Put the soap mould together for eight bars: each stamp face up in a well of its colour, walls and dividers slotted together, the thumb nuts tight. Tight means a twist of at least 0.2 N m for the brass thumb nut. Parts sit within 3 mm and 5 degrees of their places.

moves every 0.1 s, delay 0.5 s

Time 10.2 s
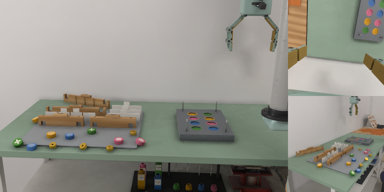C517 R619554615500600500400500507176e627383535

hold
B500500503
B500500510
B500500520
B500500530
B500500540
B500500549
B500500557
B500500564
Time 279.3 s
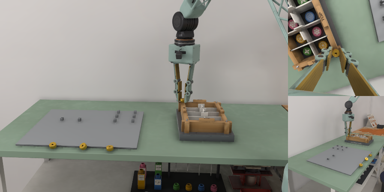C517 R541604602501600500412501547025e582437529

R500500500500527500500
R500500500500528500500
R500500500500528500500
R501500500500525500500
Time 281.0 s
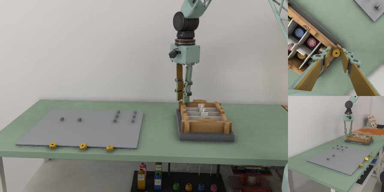C517 R541604602500600500450500587034e582437528

R500489500
R498483498
R493481496500500500508
R482482488500499500500
R470487481500497499500
R461492475501495499500
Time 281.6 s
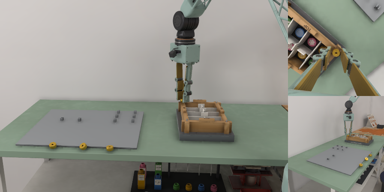C517 R541603602500600500450500587034e582437528

R457495473502493500500
R456497471502491500500
R456499471502490500500
R456500471502490500500
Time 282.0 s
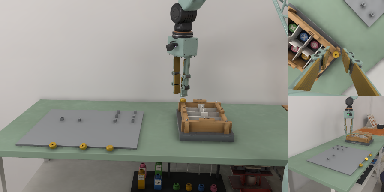C517 R536595598500600500449500586042e583434523

R456500471502490500500
R455500471502490500500
R455500471502489501500
R456501471502489501500
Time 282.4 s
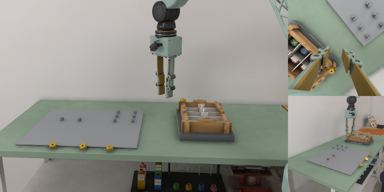C517 R517593586502600504439498580042e575433514

R456501471502490500500
R455500471502490500500
R456500471502490500500
R456500471502489500500
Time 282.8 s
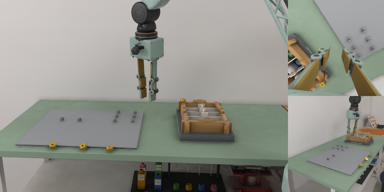C517 R497593573503600509428496569042e564433507

R456501471502489500500
R456501472502490499500
R456500471502490499500
R455500471503490499500
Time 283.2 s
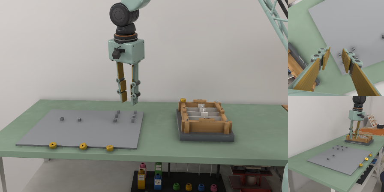C517 R478593560503599514418495557042e554435499

R456501471503490499500
R455501472503489499500
R456501472502489499500
R455501471502490499500
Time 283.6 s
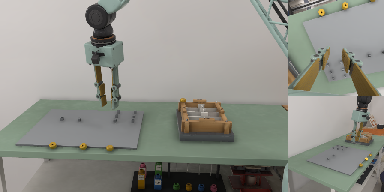C517 R459593548503598518410495543042e543439492

R456504471503490499500
R457511472503491499500
R460518474502492499500
R467527479501494500500
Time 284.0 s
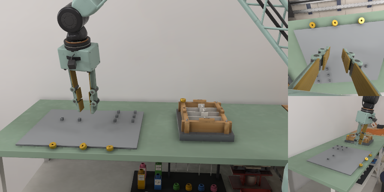C517 R439593535504597523404497528042e531445484

R476531485501496501500
R486531491501497501500
R493527496
R498518499
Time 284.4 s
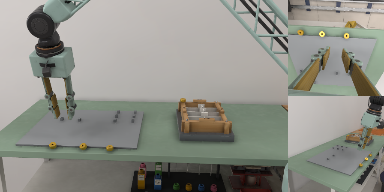C517 R420596522504596527401500514042e518454476

R500510500
R500505500
hold
hold
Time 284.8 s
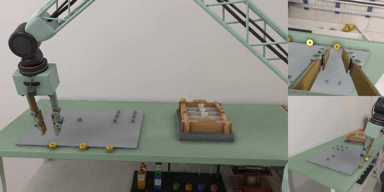C517 R411609516505596529400502509042e506465473

hold
R501504501
R501509502
R501516504501500500500
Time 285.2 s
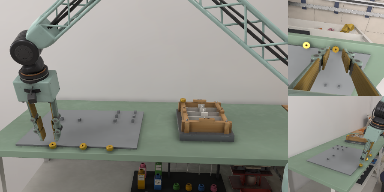C517 R410613516503596529400501509042e505467473

R501518505
R501515504
R501508503
R500503501
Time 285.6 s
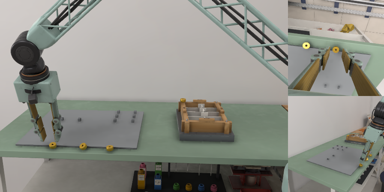C517 R411614516503596529400501509042e505467473

R500501501
hold
R500500500500500500460
R500500500500500500460
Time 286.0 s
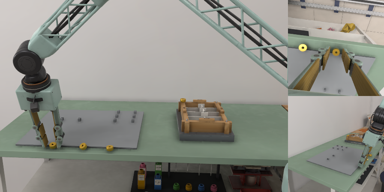C517 R411621518503595530400501509042e502471474

R500500500500500500460
R500500500500500500465
hold
hold
hold
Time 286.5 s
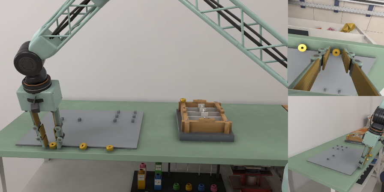C517 R411622518503595530400501509040e502471474

hold
R500495500
R500489500
R500479500
R501471500500499500500
R508460501500496498500
R515456502499492497500
